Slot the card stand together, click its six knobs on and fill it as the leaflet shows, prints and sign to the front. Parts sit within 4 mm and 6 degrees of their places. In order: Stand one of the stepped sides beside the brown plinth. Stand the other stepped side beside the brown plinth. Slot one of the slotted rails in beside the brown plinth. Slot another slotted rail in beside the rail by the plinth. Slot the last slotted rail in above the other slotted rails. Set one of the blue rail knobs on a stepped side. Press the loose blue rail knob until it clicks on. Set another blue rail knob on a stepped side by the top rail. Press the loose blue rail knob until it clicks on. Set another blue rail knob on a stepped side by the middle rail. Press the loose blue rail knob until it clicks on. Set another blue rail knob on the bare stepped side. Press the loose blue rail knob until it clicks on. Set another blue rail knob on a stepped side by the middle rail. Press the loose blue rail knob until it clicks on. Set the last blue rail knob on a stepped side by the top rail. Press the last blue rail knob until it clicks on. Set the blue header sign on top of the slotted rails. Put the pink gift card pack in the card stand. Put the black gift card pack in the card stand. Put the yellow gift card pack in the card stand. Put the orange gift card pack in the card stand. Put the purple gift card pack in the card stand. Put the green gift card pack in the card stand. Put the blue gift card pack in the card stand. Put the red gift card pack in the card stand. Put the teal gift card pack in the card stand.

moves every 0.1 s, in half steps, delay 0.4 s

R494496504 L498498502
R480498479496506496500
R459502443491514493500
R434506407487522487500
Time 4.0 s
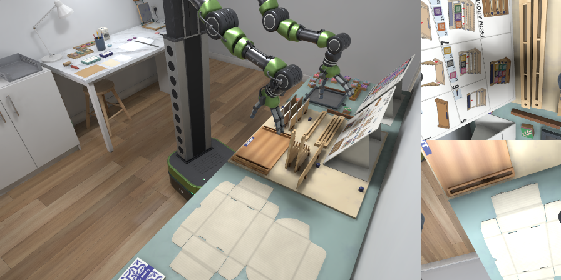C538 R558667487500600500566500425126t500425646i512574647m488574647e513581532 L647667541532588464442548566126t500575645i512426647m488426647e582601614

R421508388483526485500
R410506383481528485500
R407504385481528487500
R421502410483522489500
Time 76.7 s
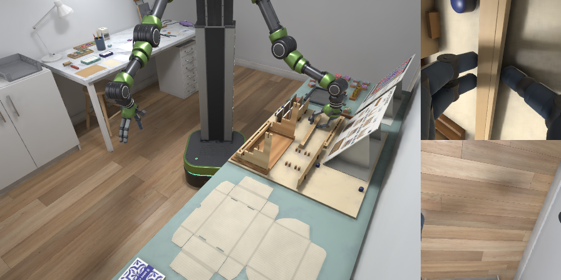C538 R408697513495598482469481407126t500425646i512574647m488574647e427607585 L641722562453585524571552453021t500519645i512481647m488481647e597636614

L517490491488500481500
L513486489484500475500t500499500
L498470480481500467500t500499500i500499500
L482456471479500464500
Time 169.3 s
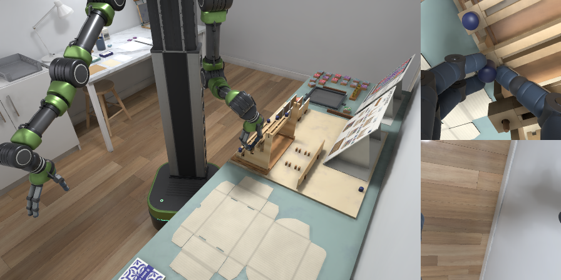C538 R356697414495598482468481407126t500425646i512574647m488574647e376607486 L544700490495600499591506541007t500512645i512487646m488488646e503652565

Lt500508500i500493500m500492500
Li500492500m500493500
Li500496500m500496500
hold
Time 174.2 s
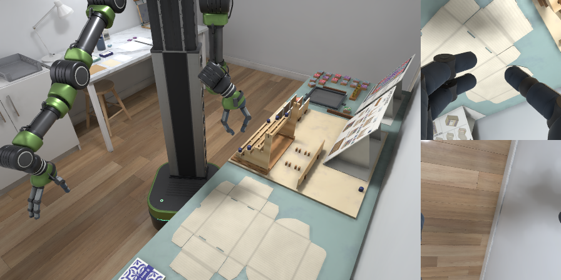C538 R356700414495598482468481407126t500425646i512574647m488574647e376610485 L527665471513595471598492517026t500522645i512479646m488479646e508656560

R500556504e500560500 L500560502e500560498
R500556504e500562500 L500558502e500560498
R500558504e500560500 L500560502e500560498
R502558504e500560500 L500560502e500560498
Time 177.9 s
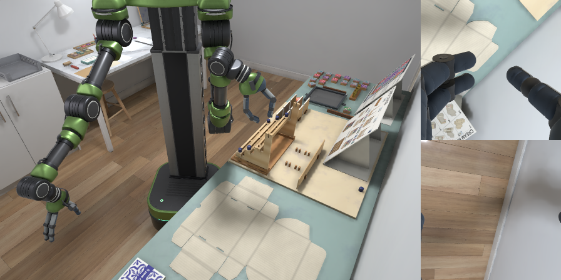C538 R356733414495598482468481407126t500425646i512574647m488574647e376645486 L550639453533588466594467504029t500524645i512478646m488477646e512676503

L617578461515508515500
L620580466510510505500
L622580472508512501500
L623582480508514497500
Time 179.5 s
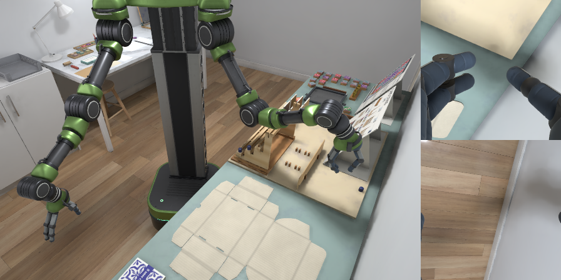C538 R357733414495598482468481407126t500425646i512574647m488574647e376645486 L626687437510599491596488476029t500524645i512478646m488477646e550667506

L581590532504510496500
L554584524
L531572516
L513550509
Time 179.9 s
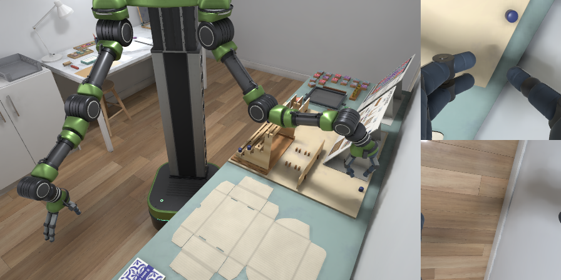C538 R357733414495598482468481407126t500425646i512574647m488574647e376645486 L645699443511599494594487470029t500524645i512478646m488477646e558662508

hold
hold
hold
hold
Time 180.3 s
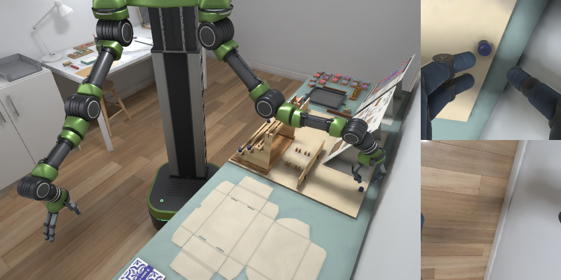C538 R357733414495598482468481407126t500425646i512574647m488574647e376645486 L656712447512599495593487466029t500524645i512478646m488477646e564657509

hold
hold
L498498502
L500504502
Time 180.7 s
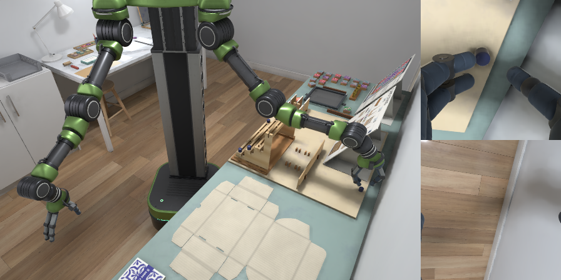C538 R357733414495598482468481407126t500425646i512574647m488574647e376645486 L657715447513599495593486465029t500524645i512478646m488477646e565657509

L502518500
L504528500
L502536500
L500532502
L498528502
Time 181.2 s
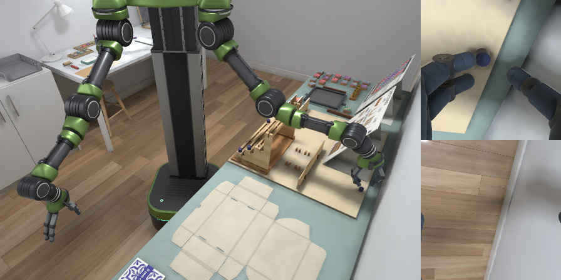C538 R357733414495598482468481407126t500425646i512574647m488574647e376645486 L657716447513599495593486465029t500524645i512478646m488477646e565657509

L498520502
hold
hold
hold
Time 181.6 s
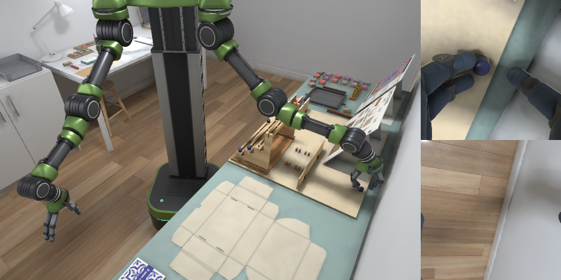C538 R357733414495598482468481407126t500425646i512574647m488574647e376645486 L658721447513599495593486465029t500524645i512478646m488477646e566655508

hold
hold
hold
L496496502m500501501
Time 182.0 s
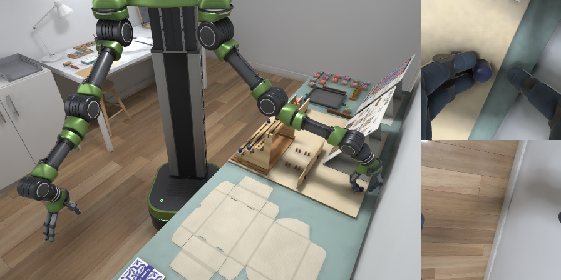C538 R357733414495598482468481407126t500425646i512574647m488574647e376645486 L658724447513599495593486465029t500524645i512478646m488477646e567654508

Li500500501
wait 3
Lt500496500i500505500m500505500
Lt500495500i500506499m500506499
Lt500495500i500506499m500506499
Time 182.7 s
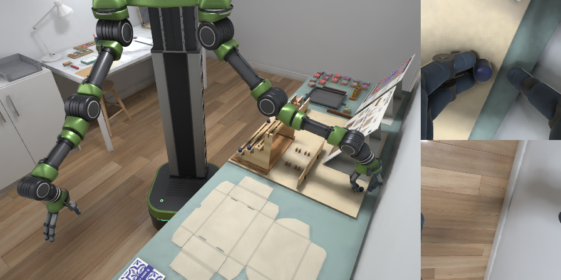C538 R357733414495598482468481407126t500425646i512574647m488574647e376645486 L657723447513599495593486465029t500524645i512478647m488478647e566655508

Lt500495500i500506500m500506500
Lt500495500i500505500m500505500
Lt500495500i500505500m500505500
Lt500495500i500505500m500506500
Lt500499500i500505500m500505500
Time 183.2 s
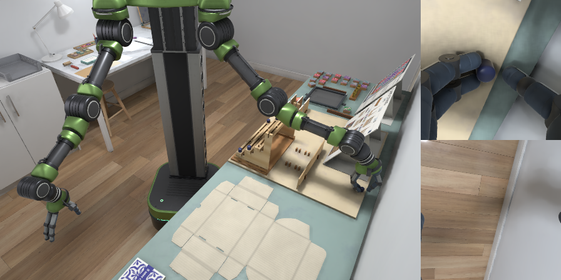C538 R357733414495598482468481407126t500425646i512574647m488574647e376645486 L657724447513599495593486465019t500519645i512483646m488483646e566655508

Lt500497499i500502499m500502499
Lt500493497i500504498m500504498
Lt500489496i500506497m500506497
Lt500490496
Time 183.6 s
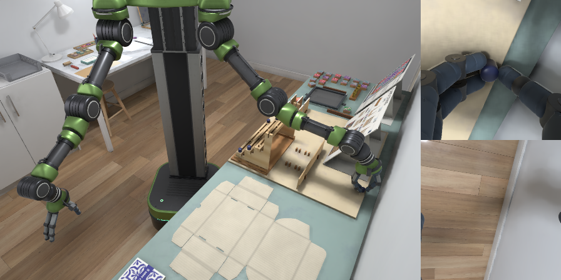C538 R357733414495598482468481407126t500425646i512574647m488574647e376645486 L657723447513599495593486465010t500515646i512487647m488488647e566655508

L496492502t500490496i500508497m500508497
L492468501
L482438499
L459408491500498500500
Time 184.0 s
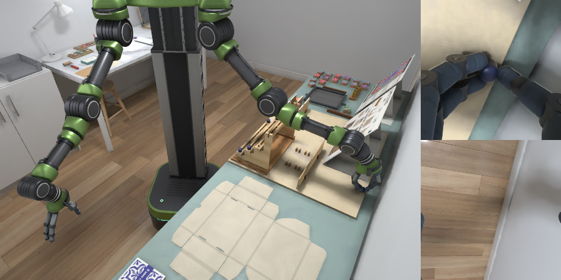C538 R357733414495598482468481407126t500425646i512574647m488574647e376645486 L657723447513599495593486465008t500513645i512488647m488489647e566655508

L433392485
L408392477502496502500
L390398475502494504500
L380406473502492506500
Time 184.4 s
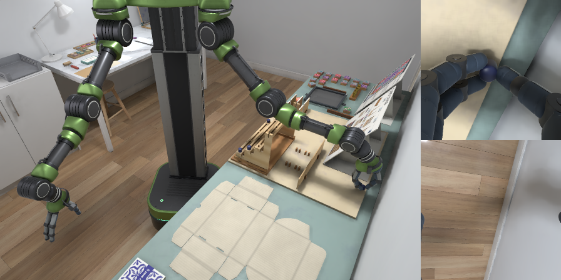C538 R357733414495598482468481407126t500425646i512574647m488574647e376645486 L656718447513599495593486466007t500513645i512488647m488489647e565656508

R500498504 L374410476502492506500
L372410480502492506500
L370410486502492506500
L371408494500492506500
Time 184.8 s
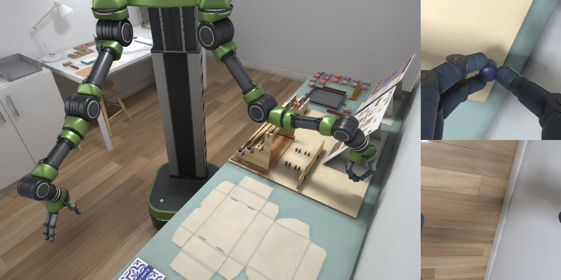C538 R356733414495598482468481407126t500425646i512574647m488574647e376645486 L643702443513599496594487468007t500513645i512488647m488489647e557663509

L372408504500492506500
L373406512500492506500
L375404520502490506500
L378406530502490506500
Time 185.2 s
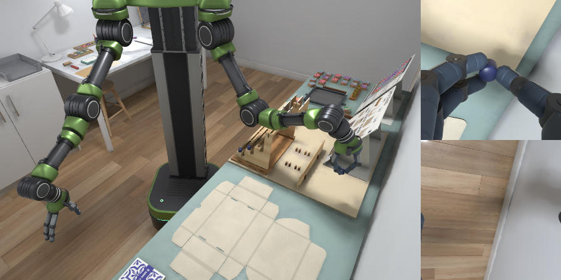C538 R357734414495598482468481407126t500425646i512574647m488574647e376644486 L623688440510599497595489471007t500513645i512488647m488489647e549668507

L381406540502490504500
L384406549500492502500
L386404557498494496500
L391406567491498485500t500492497i500509496
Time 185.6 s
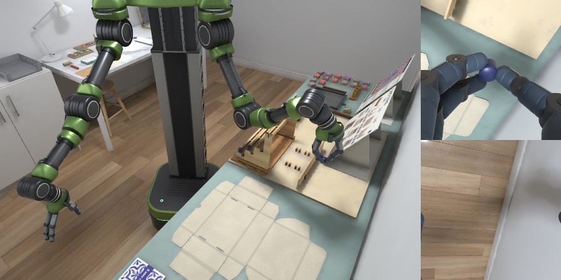C538 R357734414495598482468481407126t500425646i512574647m488574647e376644486 L603674441508600497597491476007t500513645i512488647m488489647e542670505

L394408575486502473500
L396412584485502465500
L401412590487500463500
L407418594495494464500
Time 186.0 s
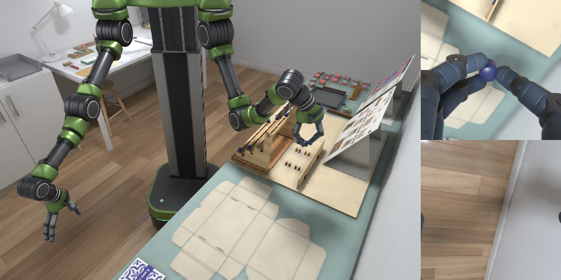C538 R357734414495598482468481407126t500425646i512574647m488574647e376644486 L586660449509600497597490480007t500513645i512488647m488489647e536671503

L413428595505490465500
L419464593516484473500
L427508590525482482500
L442558575534494493500
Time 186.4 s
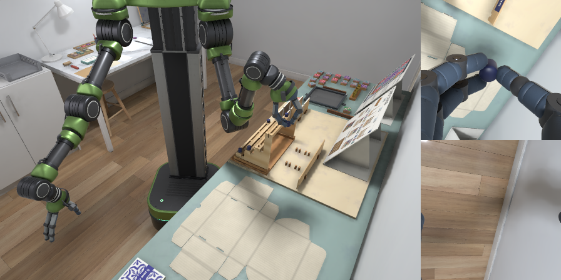C538 R356734414495598482468481407126t500425646i512574647m488574647e376644486 L570646461527595488594471481007t500513645i512488646m488489647e527675505

L458596557537506505500
L475622540528512518500
L486636527512512529500
L493634519497502536500
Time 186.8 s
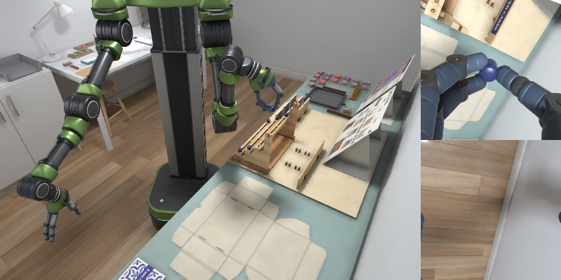C538 R356734414495598482468481407126t500425646i512574647m488574647e376644486 L558641475541591497590459485007t500513645i512488646m488489647e516678506

L497628514485494541500
L499616512479486542500
L499606510477480540500
L501590508485480535500
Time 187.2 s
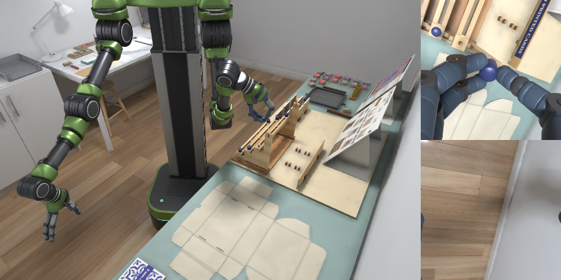C538 R356734414495598482468481407126t500425646i512574647m488574647e376644486 L553660481533594508592470475007t500513645i512488646m488489647e512685523

L500576504496482528500
L500550502501488518500
hold
L500510502
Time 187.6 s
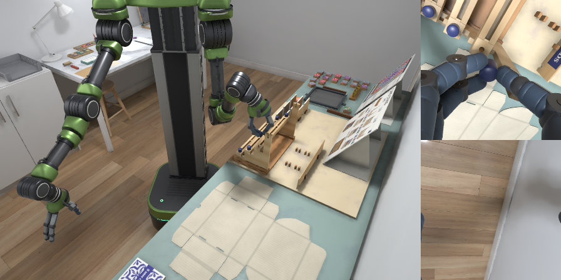C538 R356734414495598482468481407126t500425646i512574647m488574647e376644486 L553678483511599500598489484007t500513645i512488646m488489647e512689539

hold
hold
hold
hold
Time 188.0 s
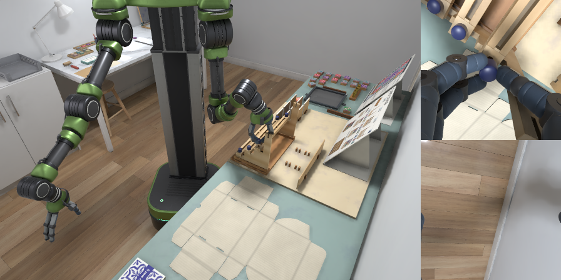C538 R356734414495598482468481407126t500425646i512574647m488574647e376644486 L552686483501600500600499490007t500513645i512488646m488489647e511689544

Lm500508496
L502500500
hold
hold
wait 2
